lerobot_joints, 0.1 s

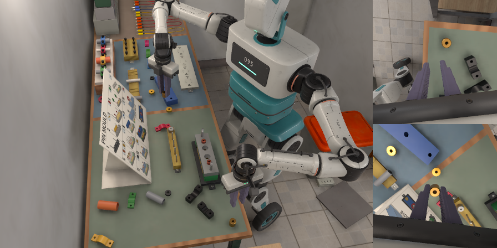R joints 110 61 -102 122 -79 90 43, 378 -252 137, 1 0 -100, -30 95 0, 23. L joints 82 63 -82 106 87 -92 -60, 439 321 69, -1 0 -100, 98 -21 -1, 25. Torso joints 365. Base. Camera 933 717 1110, -39 -56 -73, -82 57 0
{"right_j1.pos": 109.7, "right_j2.pos": 60.7, "right_j3.pos": -101.7, "right_j4.pos": 122.0, "right_j5.pos": -79.4, "right_j6.pos": 89.6, "right_j7.pos": 42.5, "right_grip.pos": 18, "left_j1.pos": 82.0, "left_j2.pos": 63.2, "left_j3.pos": -82.2, "left_j4.pos": 105.7, "left_j5.pos": 87.1, "left_j6.pos": -91.9, "left_j7.pos": -60.1, "left_grip.pos": 19, "t1.pos": 365.4, "forward.pos": 0.0, "left.pos": 0.0, "turn_left.pos": 0.0}

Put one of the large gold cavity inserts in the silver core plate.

{"right_j1.pos": 109.6, "right_j2.pos": 51.4, "right_j3.pos": -101.6, "right_j4.pos": 120.9, "right_j5.pos": -77.5, "right_j6.pos": 87.0, "right_j7.pos": 47.2, "right_grip.pos": 0, "left_j1.pos": 80.8, "left_j2.pos": 61.7, "left_j3.pos": -82.7, "left_j4.pos": 98.0, "left_j5.pos": 85.5, "left_j6.pos": -89.9, "left_j7.pos": -64.9, "left_grip.pos": 27, "t1.pos": 364.9, "forward.pos": 0.0, "left.pos": -0.1, "turn_left.pos": 0.0}
